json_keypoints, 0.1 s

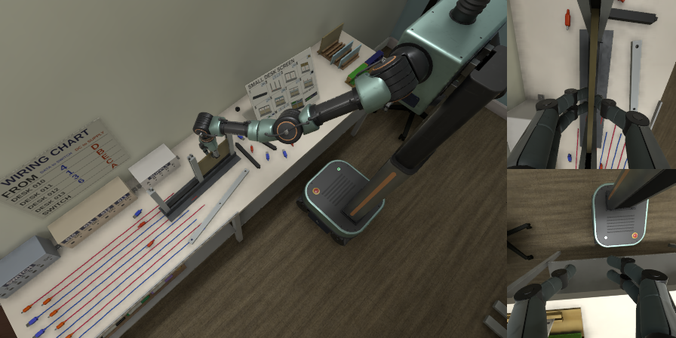R 131 -256 84, -5 4 -100, 2 100 4, 45, tips 0 -31 145, 12 30 146, -12 30 146. L 499 614 171, 5 -1 -100, -100 -4 -5, 2, tips 0 10 145, 12 -9 146, -12 -9 146. Base. Camera -72 899 1271, 32 -30 -90, -69 -72 0
{"right": {"points": [136.8, -260.4, 203.8, 130.0, -287.8, 82.8, 131.2, -223.3, 85.4], "thumb": [0.0, -31.4, 145.3], "index": [11.5, 30.3, 146.3], "middle": [-11.5, 30.3, 146.3]}, "left": {"points": [492.3, 615.2, 290.5, 487.8, 613.7, 170.1, 509.4, 614.5, 171.2], "thumb": [0.0, 9.9, 145.0], "index": [11.5, -9.1, 146.1], "middle": [-11.5, -8.7, 146.2]}, "base": [0.0, 0.0, 0.000]}

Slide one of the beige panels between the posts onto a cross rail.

{"right": {"points": [136.4, -260.4, 203.9, 129.7, -287.9, 82.9, 130.9, -223.0, 85.5], "thumb": [0.0, -31.7, 145.3], "index": [11.5, 30.6, 146.3], "middle": [-11.5, 30.6, 146.3]}, "left": {"points": [492.6, 615.4, 291.9, 489.0, 613.9, 171.6, 508.9, 614.6, 172.6], "thumb": [0.0, 7.9, 144.0], "index": [11.5, -7.6, 145.6], "middle": [-11.5, -6.7, 145.2]}, "base": [0.0, -0.1, 0.000]}
